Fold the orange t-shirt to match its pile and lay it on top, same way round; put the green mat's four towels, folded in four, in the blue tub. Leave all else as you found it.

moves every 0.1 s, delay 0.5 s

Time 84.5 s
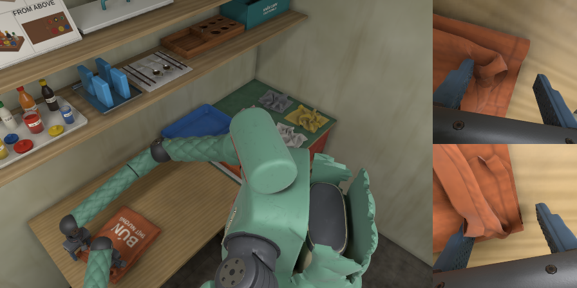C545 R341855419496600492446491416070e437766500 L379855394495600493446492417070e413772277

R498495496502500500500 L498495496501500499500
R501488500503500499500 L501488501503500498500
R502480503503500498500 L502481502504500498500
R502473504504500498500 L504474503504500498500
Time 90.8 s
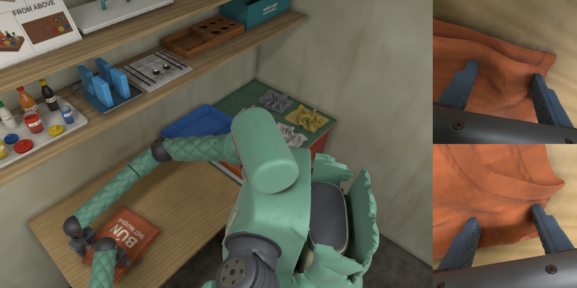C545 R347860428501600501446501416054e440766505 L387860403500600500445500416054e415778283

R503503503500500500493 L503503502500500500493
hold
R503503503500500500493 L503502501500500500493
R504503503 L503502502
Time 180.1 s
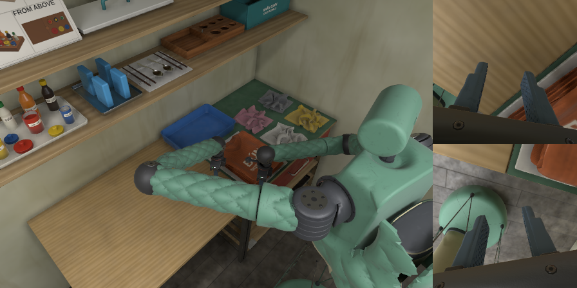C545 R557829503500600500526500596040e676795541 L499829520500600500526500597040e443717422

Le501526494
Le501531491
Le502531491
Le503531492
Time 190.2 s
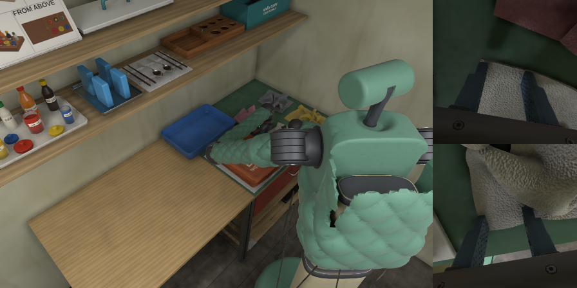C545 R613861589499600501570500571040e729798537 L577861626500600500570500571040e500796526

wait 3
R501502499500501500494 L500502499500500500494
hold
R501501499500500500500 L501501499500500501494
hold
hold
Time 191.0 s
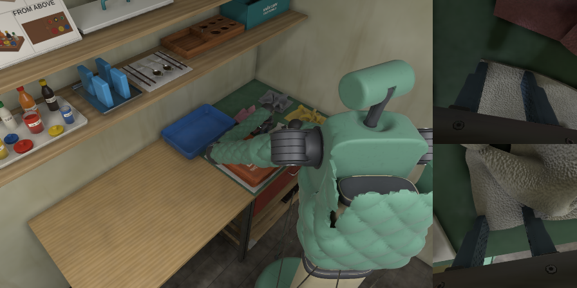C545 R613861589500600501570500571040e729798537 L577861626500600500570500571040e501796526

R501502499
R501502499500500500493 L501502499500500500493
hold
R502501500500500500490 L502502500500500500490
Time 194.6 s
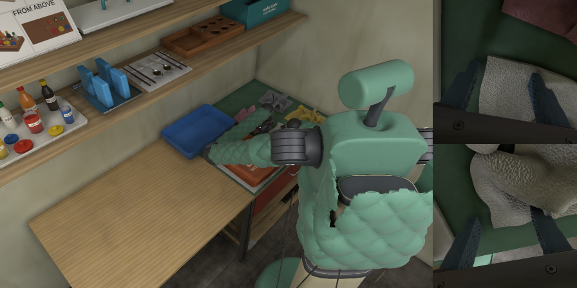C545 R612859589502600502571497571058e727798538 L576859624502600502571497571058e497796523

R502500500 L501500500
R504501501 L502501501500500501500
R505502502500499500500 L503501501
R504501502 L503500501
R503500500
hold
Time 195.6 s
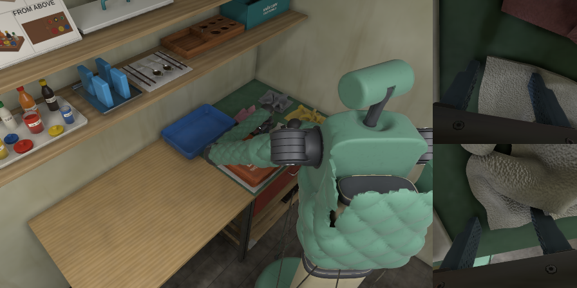C545 R613860590502600502570497571058e728798538 L577860624501600502571498571058e498796524

hold
L501499500
hold
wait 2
R501499499 L501499499
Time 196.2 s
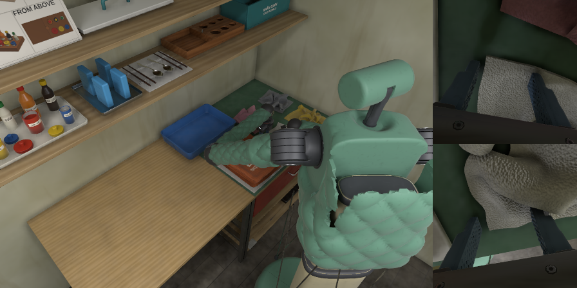C545 R613860590502600502570497571058e728798538 L577860625501600502571498571058e498796524

R501500499 L501500499
R501502499 L501501499
R501502499 L501502499
R501502499 L501502499
R501502499 L501502499
R501502499
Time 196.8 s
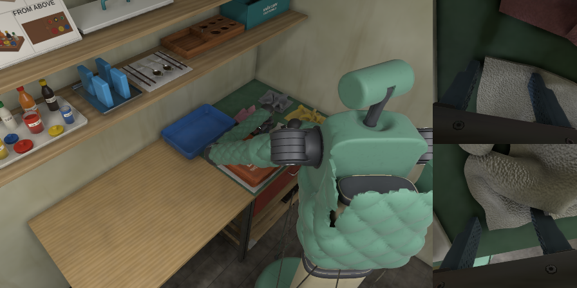C545 R613860590502600502570497571058e728798538 L577860625501600502571498571058e499796524

hold
hold
L501501499499500501500
hold
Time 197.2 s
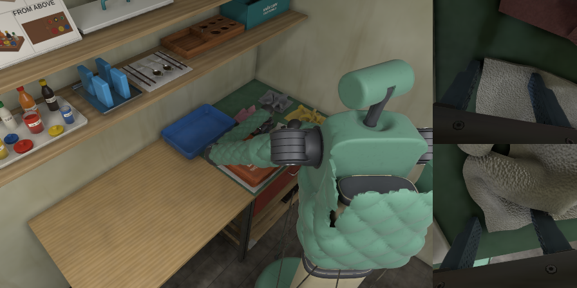C545 R613861590502600502570497571058e728798538 L577861625502600502571498571058e499796524

hold
R500501499499500501500
hold
hold
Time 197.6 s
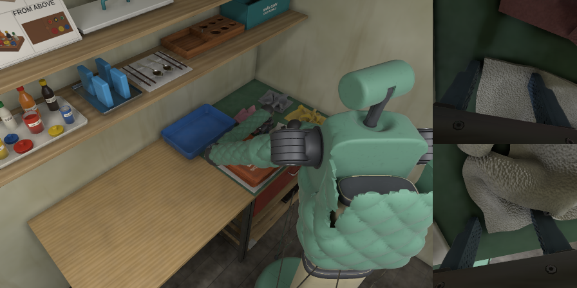C545 R613861590502600502570497571057e728798538 L577861625502600502571497571057e499796524

hold
hold
R501501499500500501494 L500501499500500500495
hold
L501501499500500501494
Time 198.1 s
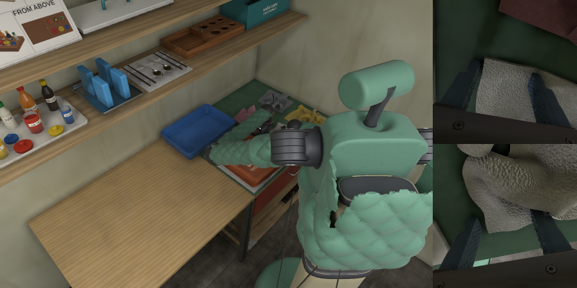C545 R613861590502600502570497571058e728798538 L577861625501600502571498571057e499796524

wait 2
L500501498
R500502498499500500494 L501501498499500500494
R501501499 L501501499
R502501499499500501493 L502501500499500501494
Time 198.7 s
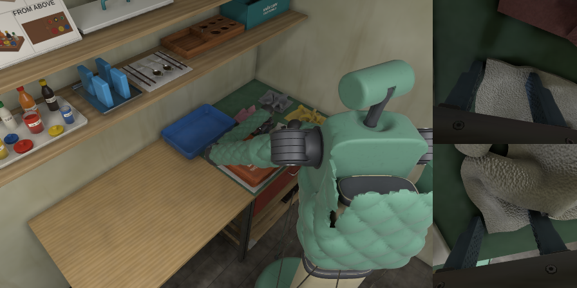C545 R614861590502600503570497571052e728798538 L578861625502600502571497571051e499796524

R502501500 L503501501
R502501500499500501494 L503501501500500501494
R503501501 L503501501
R503502501500500501494 L502501501500500500495
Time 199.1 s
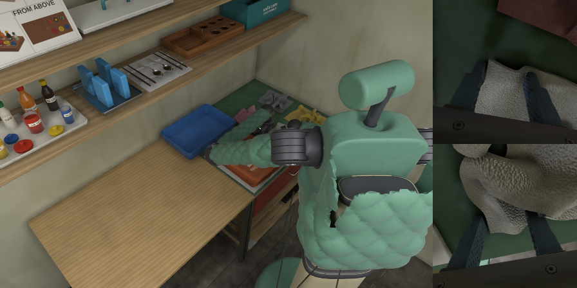C545 R614861590503600502570496571046e728798538 L578861625502600502571497571045e499796524

R504502502 L503501502
R503501501500500500494 L503501501499500501494
R504501502 L504501502
R503502501499500500494 L503501501500500500495
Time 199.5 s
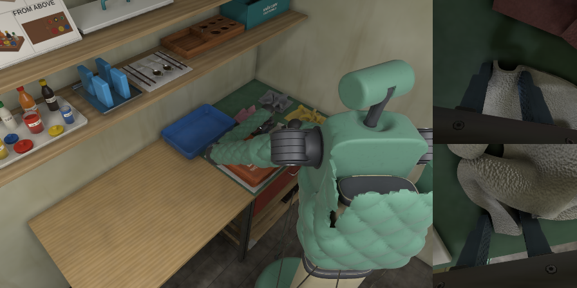C545 R614861591502600502570497571034e728798538 L578861626501600502570498571033e500796525

R504501502 L504501502
R504501502500500501494 L503500502500500500494
R504502502 L504501502
R504502502500500500494 L504501502500500501493
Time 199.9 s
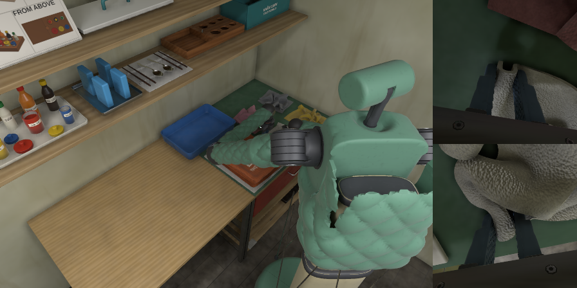C545 R615861592502600502570497571021e729798538 L579861627501600501571499571020e502796526

R505501503500500500495 L505500502500500500493
R504502502 L504501502500500500494
R505502502 L504501502501500500494
R504501502 L504501501501500500494
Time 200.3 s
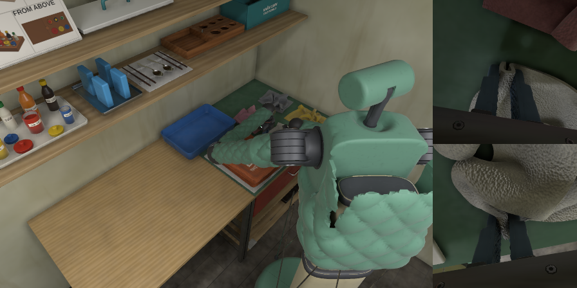C545 R616861592501600502570498571011e729797538 L580861628501600501570498571014e502796527

R504501502500500499490
R503502501 L502501500
hold
hold
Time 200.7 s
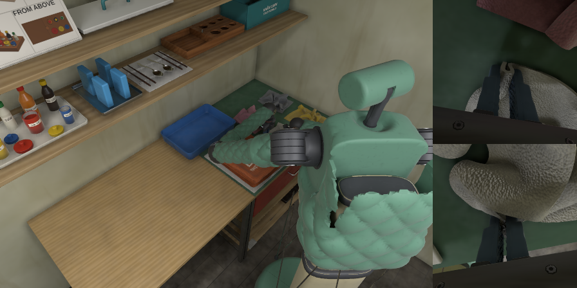C545 R617861593501600502570498571005e730797538 L581861628501600501570499571012e503796527

hold
hold
R502498499 L502498501
R503494499 L503494502
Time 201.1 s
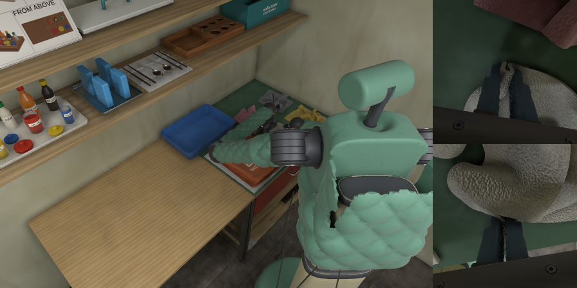C545 R617861594502600502570498571005e730797538 L581861629501600501570498571012e504796528

R504487499 L502487502501500499500
R505478499501499500500 L500478502501499499500
R507470498502498499500 L498469502502498498500
R509464498502497498500 L498463502502497498500
R509459499502496497500 L496459501502496498500
R509457499503495497500 L495456501503496498500
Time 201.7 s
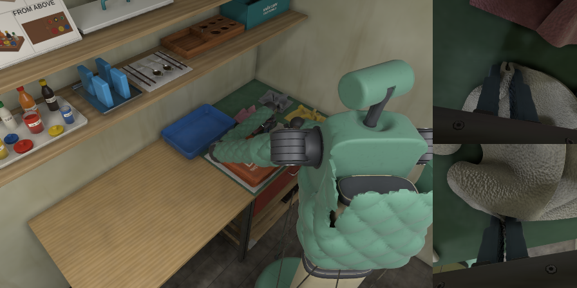C545 R618859594502600502570497571005e731796538 L582859630502600502570498571012e504796528

R510454500504494497500e507478515 L492454499504494497500
R510455499504493496500e507476515 L491455495504493496500
R509454500505491496500e505476516 L488455492505491496500
R507457500506490496500e504477515 L487457489506490496500
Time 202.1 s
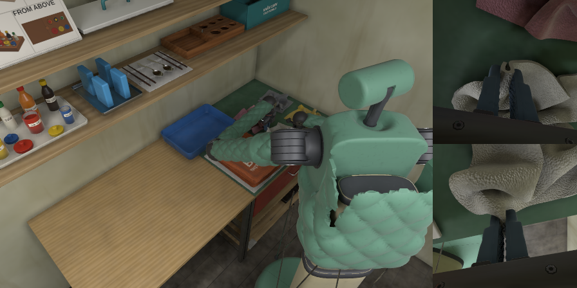C545 R621845594504600505567494574004e735791541 L581845631504600504567494574012e500792529

R507458500506489496500 L486458485506489496500
R506458501506488496500 L485457484506489496500
R505461502506488496500 L486460484506489497500
R503461503506489496500 L487461483506489497500
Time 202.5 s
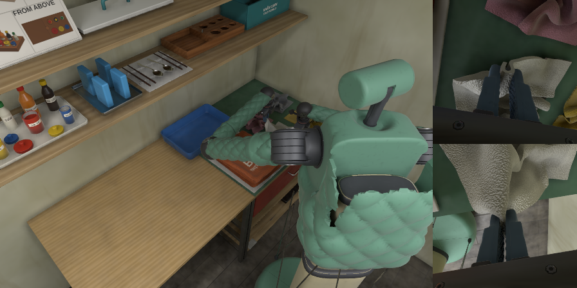C545 R625825594508599512559485580004e739781547 L576825630509599512558485580012e492788526

R501464502506490497500 L488464483506490497500
R499465501506490498500e503468516 L488465483506490498500
R498465500506490498500e504458519 L488466481505491499500
R498467500505491498500e503465515 L488467480505491499500
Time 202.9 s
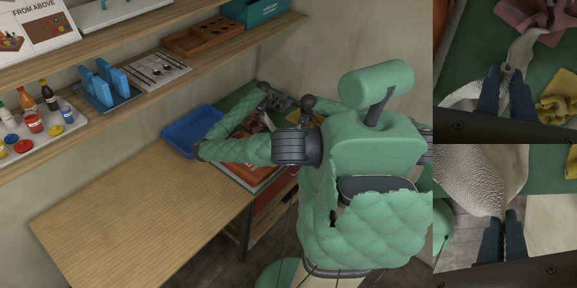C545 R627810595511597522545476586004e742774551 L570810624511597522545476586012e484786521

R498472499505492499500 L489471482505492499500
R497475499505492499500 L490475483504493499500
R497481499503494499500 L493481486503494499500e496500494
R497486500502495500500 L495485489502495499500
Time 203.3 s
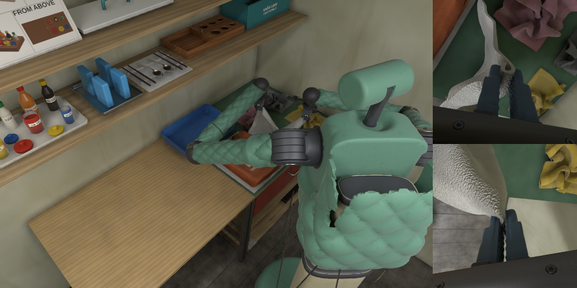C545 R627795596511594532531466589004e743763556 L564795617511594532530466589012e476783514

R498490500502497500500 L498490492502497500500
R500493499502498500500 L499493495
R500496498 L500496497
hold
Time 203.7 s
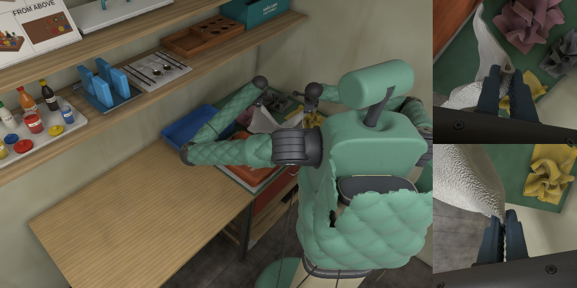C545 R625783596509591539519460589005e744751561 L559783610509592539520460589012e470780509

hold
hold
hold
hold
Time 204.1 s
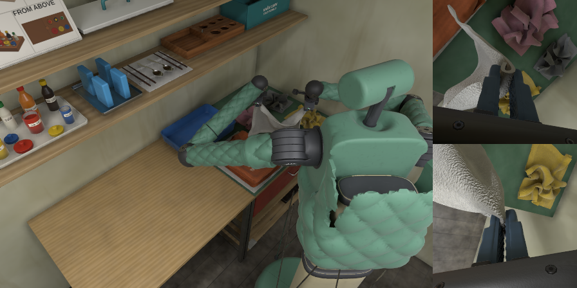C545 R624780596507591542516458589005e744749562 L558780608507591542516458589012e468779507

L501498498
hold
hold
L501498499
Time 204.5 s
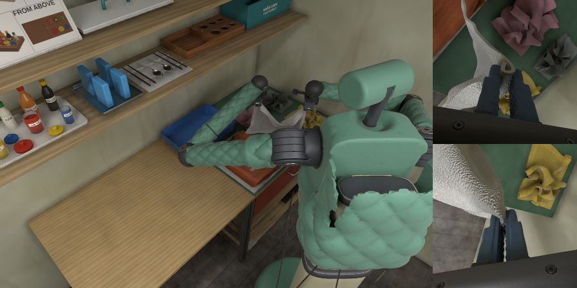C545 R624780596507591542516458589005e744749562 L558780607507591542516458589012e468779507

hold
hold
hold
hold
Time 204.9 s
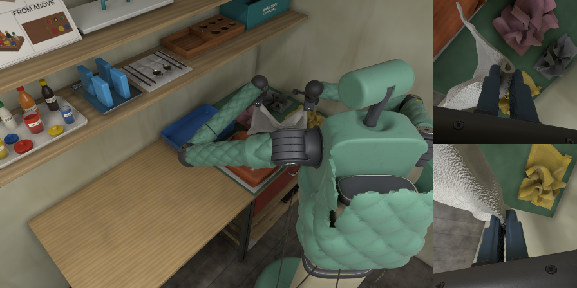C545 R624780596507591542516458589005e744749562 L558780607507591542516458589012e468779507

hold
hold
hold
hold
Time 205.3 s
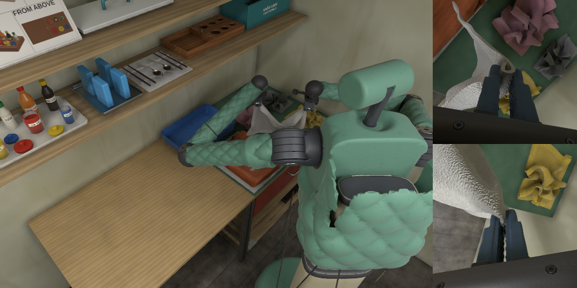C545 R624780596507591542516458589005e744749562 L558780607507591541516458589012e468779507

hold
hold
hold
hold
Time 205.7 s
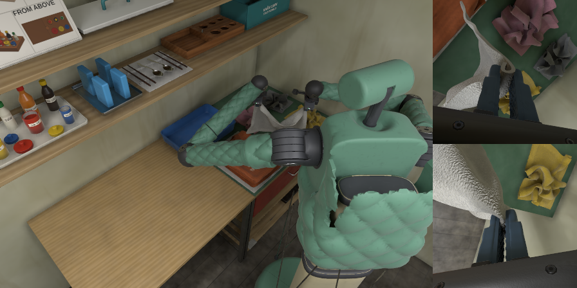C545 R624780596507591542516458589005e744749562 L558780607507591541516458589012e468779507

hold
hold
hold
hold
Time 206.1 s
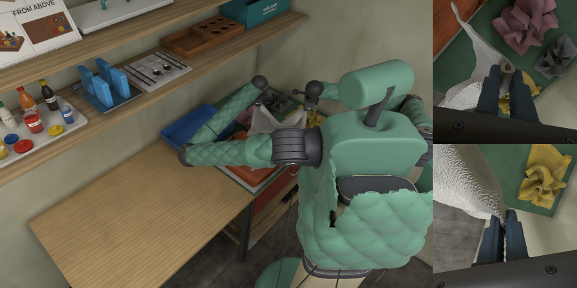C545 R624780596507591542516458589005e744749562 L558780607507591541516458589012e468779507

hold
hold
hold
hold
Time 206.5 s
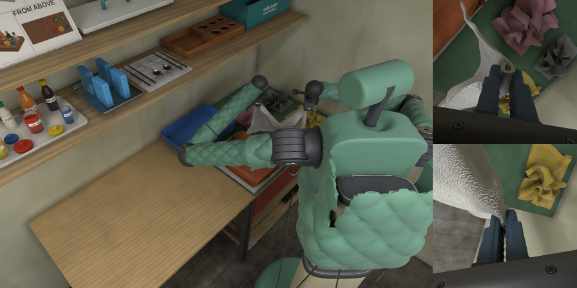C545 R624780596507591542516458589005e744749562 L558780607507591541516458589012e468779507

hold
hold
hold
hold
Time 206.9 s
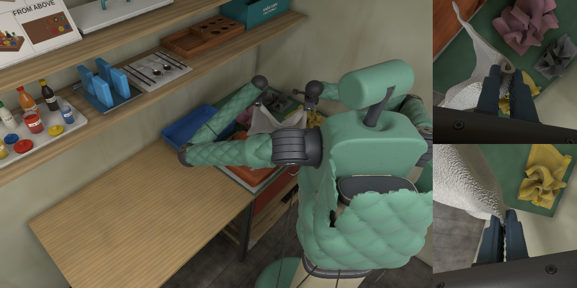C545 R624780596507591542516458589005e744749562 L558780607507591541516458589012e468779507

hold
hold
hold
hold
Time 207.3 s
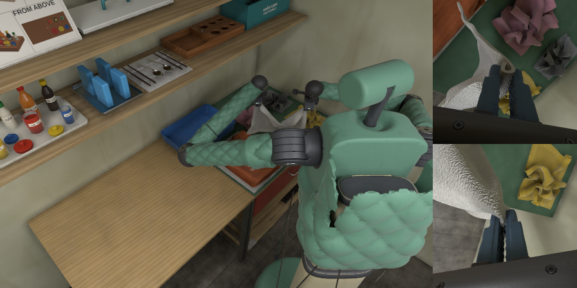C545 R624780596507591542516458589005e744749562 L558780607507591541516458589012e468779507

hold
hold
hold
hold
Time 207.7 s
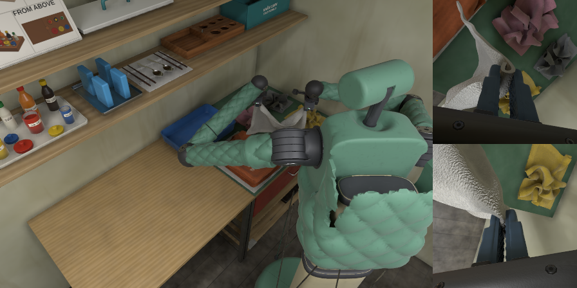C545 R624780596507591542516458589005e744749562 L558780607507591541516458589012e468779507

hold
hold
hold
hold
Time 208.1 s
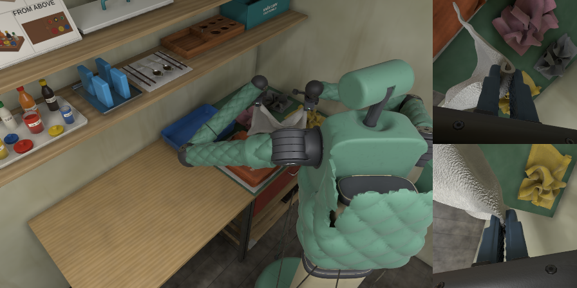C545 R624780596507591542516458589005e744749562 L558780607507591541516458589012e468779507

hold
R504495498500499500500 L498495497501498500500
R507491497501497499500 L494491495502497500500
R509488496502497499500 L490488492502497500500
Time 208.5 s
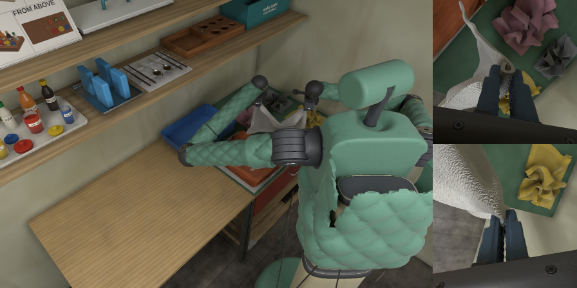C545 R624780596507591542516458589005e744749562 L558780607507591541516458589012e468779507

R510487495502497500500 L489487491502497500500
R509488496502497500500 L490488492
R508490497 L492490494501498500500
R505494498501499500500 L496494497
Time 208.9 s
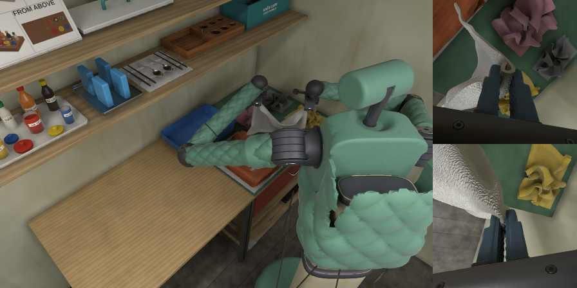C545 R625778596507590542514457589005e745748562 L556778607507590543514457589012e466779506

hold
L501498499
R501499499
hold
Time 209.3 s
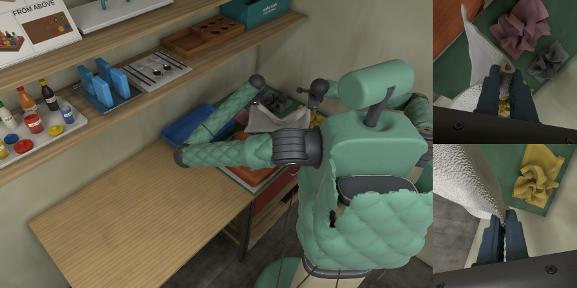C545 R628774594506589545511455589005e748746561 L552774604505589545511455589012e463776503

hold
R503498498 L499498499
R505498498 L497498499
R507499498 L495498499
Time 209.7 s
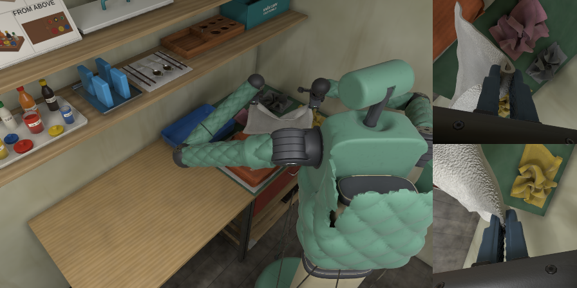C545 R629774594505589545511455589005e750745561 L551774604505589545510455589012e462775502

R507499499 L495498500
R507499499 L495498500
R507498498 L495498500
R507498498 L495498499
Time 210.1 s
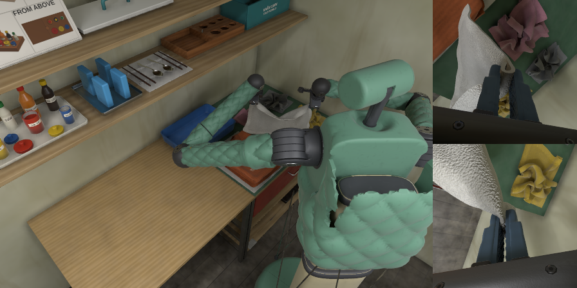C545 R630774594505589545511455589005e750745560 L550773604505589545510455589012e462775502

R507498498 L496498499
R507499498 L496499499
R507499499 L496499499
R507498499 L495498499
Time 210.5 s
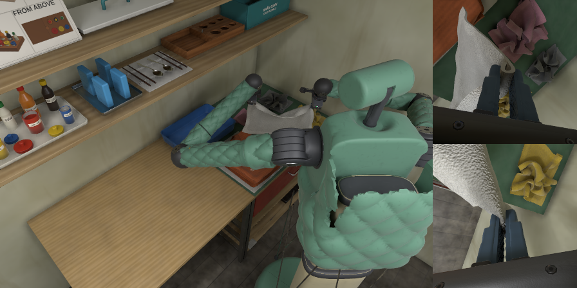C545 R632774594505589545511455589005e752745559 L548773604505589545510455589012e461774500

R507498498 L495498499
R507499498 L495498500
R506499498 L496498500
R506498498 L496498499
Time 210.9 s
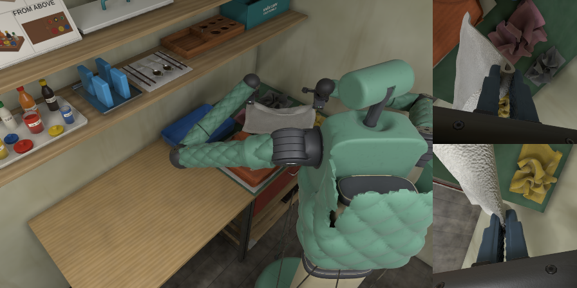C545 R635774594505589545511455589005e755744557 L545774604505589545510455589012e459773498

R507498498 L495498499
R507498498 L495498499
R508499499 L495498499
R501499499 L502498499
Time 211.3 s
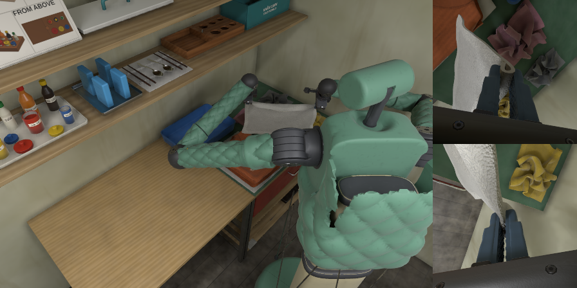C545 R637774593505589545511455589005e757744556 L543773605505589545510455589012e458772497

hold
hold
hold
hold
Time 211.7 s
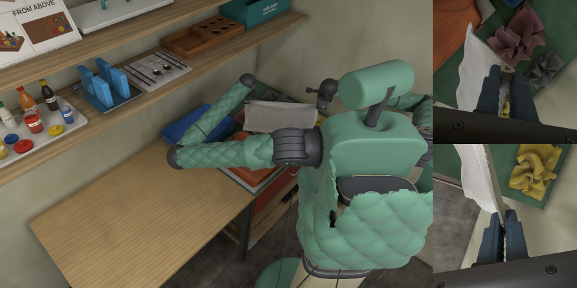C545 R639774593505589545511455589005e760744554 L540774605505589545510455589012e456771495

hold
hold
hold
hold
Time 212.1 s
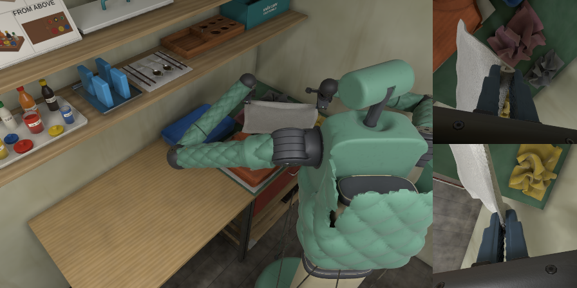C545 R639774593505589545511455589005e759744555 L541774605505589545510455589012e457771496

hold
hold
hold
hold
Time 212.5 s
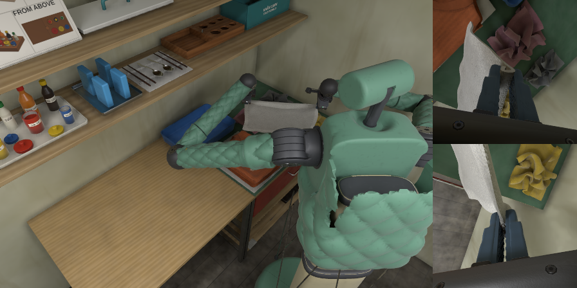C545 R639774593505589545511455589005e759744555 L541773605505589545510455589012e457771496

hold
hold
hold
hold
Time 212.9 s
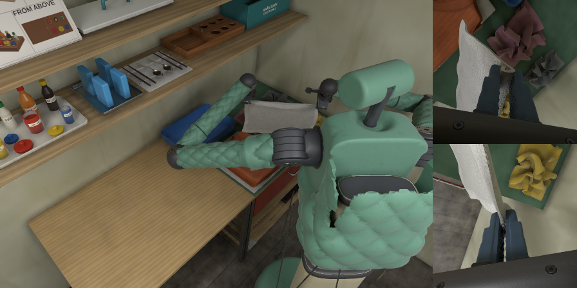C545 R639774593505589545511455589005e759744555 L541773605505589545510455589012e457771496

hold
hold
hold
hold
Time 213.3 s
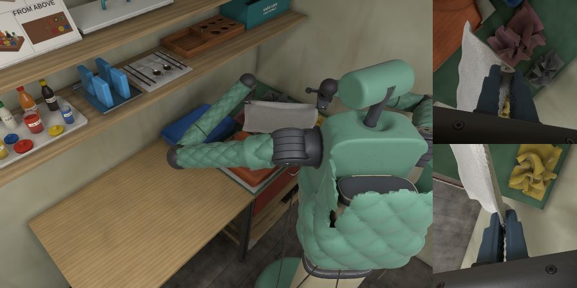C545 R639774593505589545511455589005e759744555 L541773605505589545510455589012e457771496

hold
hold
hold
hold
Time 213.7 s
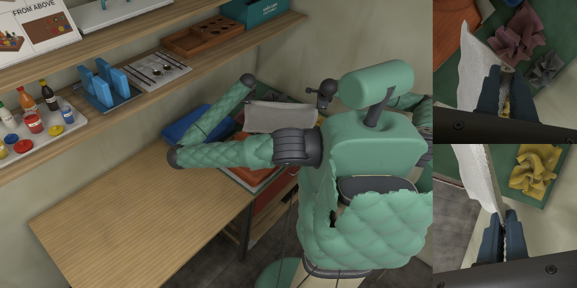C545 R639774593505589545511455589005e759744555 L541773605505589545510455589012e457771496

hold
hold
hold
hold
hold
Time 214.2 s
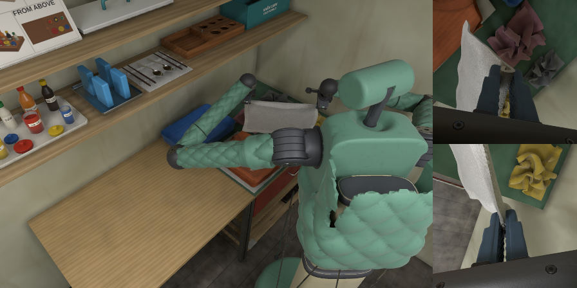C545 R639774593505589545511455589005e759744555 L541773605505589545510455589012e457771496

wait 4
B500500503
B500502510
B500504520
B500505530
R499498499 B500507541
B500509550
B500510558
